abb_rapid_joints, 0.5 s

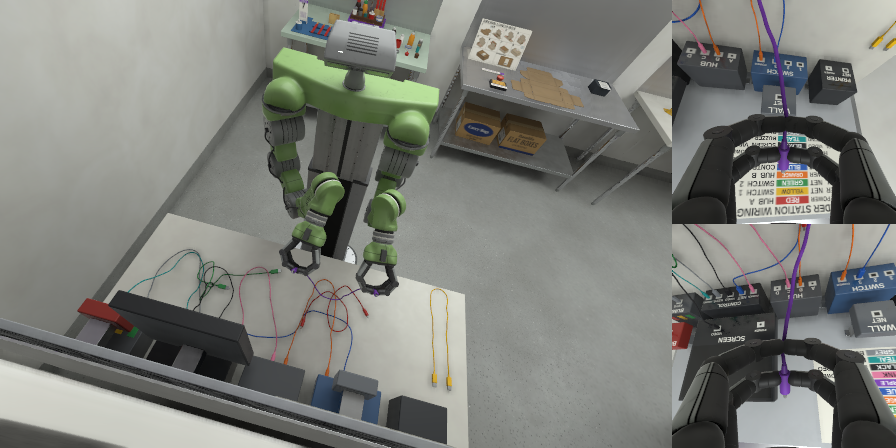R joints -41 -1 58 98 85 144 54, 515 -12 324, 76 -10 -64, 13 99 0, 0, tips 19 -6 131, 18 5 132, -18 11 129, -18 -10 129. L joints -2 -30 81 102 126 128 49, 515 217 325, 76 11 -64, -14 99 0, 0, tips 19 5 129, 18 -4 129, -18 -10 129, -18 11 129. Torso joints 723. Base. Camera 894 87 1124, -59 -3 -81, -24 96 14
T_ROB_R: MoveAbsJ [-41.0,-1.5,57.9,97.7,85.0,144.0,53.7], vmax, fine, tool0;
T_ROB_R: g_MoveTo 0.0;
T_ROB_R: Set_thumb [19.0,-5.8,130.8];
T_ROB_R: Set_index [18.4,5.4,131.6];
T_ROB_R: Set_middle [-18.4,10.7,129.1];
T_ROB_R: Set_ring [-18.4,-10.2,129.1];
T_ROB_L: MoveAbsJ [-2.1,-30.5,80.5,101.9,126.2,127.8,49.3], vmax, fine, tool0;
T_ROB_L: g_MoveTo 0.0;
T_ROB_L: Set_thumb [18.8,5.3,129.1];
T_ROB_L: Set_index [18.4,-4.0,129.0];
T_ROB_L: Set_middle [-18.4,-10.1,128.8];
T_ROB_L: Set_ring [-18.4,10.8,128.8];
Set_torso [723.2];
Set_base [0.0,0.0,0.0];

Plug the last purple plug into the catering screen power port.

T_ROB_R: MoveAbsJ [-40.6,-2.1,58.2,98.4,85.1,144.3,53.3], vmax, fine, tool0;
T_ROB_R: Set_thumb [18.9,16.8,110.4];
T_ROB_R: Set_index [18.4,-28.6,96.5];
T_ROB_R: Set_middle [-18.4,-21.2,102.0];
T_ROB_R: Set_ring [-18.4,20.9,102.0];
T_ROB_L: MoveAbsJ [-3.1,-30.8,80.9,102.0,125.2,128.0,49.5], vmax, fine, tool0;
T_ROB_L: g_MoveTo 0.2;
T_ROB_L: Set_thumb [18.0,-15.1,111.1];
T_ROB_L: Set_index [18.4,26.8,99.1];
T_ROB_L: Set_middle [-18.4,21.0,101.9];
T_ROB_L: Set_ring [-18.4,-20.9,101.0];
Set_base [0.4,-61.6,-0.1];
